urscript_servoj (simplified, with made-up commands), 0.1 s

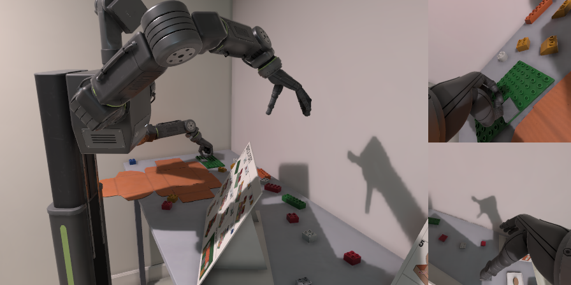R joints 129 34 -114 101 -93 67 -113, 557 -110 408, 0 0 -100, 100 0 0, 81, tips 13 -10 103, 18 89 104, 3 90 105, -11 90 102, -24 88 86. L joints -25 36 47 83 59 -57 -28, 291 636 22, 0 0 -100, -95 -31 0, 0, tips 10 -36 87, 17 -37 88, 6 -37 53, -8 -36 47, -19 -35 43. Torso joints 758. Base. Camera 389 -998 570, -3 96 -27, 100 3 0
right: servoj([2.2545, 0.5932, -1.9917, 1.7668, -1.6200, 1.1737, -1.9657])
right: rq_move(0)
right: set_thumb([0.013, -0.010, 0.103])
right: set_index([0.018, 0.089, 0.104])
right: set_middle([0.003, 0.090, 0.105])
right: set_ring([-0.011, 0.090, 0.102])
right: set_little([-0.024, 0.088, 0.086])
left: servoj([-0.4381, 0.6340, 0.8250, 1.4475, 1.0235, -0.9983, -0.4893])
left: rq_move(255)
left: set_thumb([0.010, -0.036, 0.087])
left: set_index([0.017, -0.037, 0.088])
left: set_middle([0.006, -0.037, 0.053])
left: set_ring([-0.008, -0.036, 0.047])
left: set_little([-0.019, -0.035, 0.043])
set_torso([0.758])
set_base([0.000, 0.000, 0.0000])

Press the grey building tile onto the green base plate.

left: set_thumb([0.014, -0.030, 0.090])
left: set_index([0.017, -0.043, 0.091])
left: set_middle([0.006, -0.036, 0.057])
left: set_ring([-0.008, -0.034, 0.050])
left: set_little([-0.018, -0.034, 0.046])
